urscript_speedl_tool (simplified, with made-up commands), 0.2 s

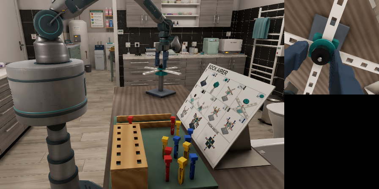R 141 217 1267, 0 100 0, 72 0 -70, 46. Base. Camera 413, 0 31 95, 100 1 0

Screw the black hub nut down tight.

speedl(in_tool([0.023, -0.002, 0.001, -0.03, 0.02, -1.06]), a=5)
rq_move(124)
set_base([0.000, 0.000, 0.00])
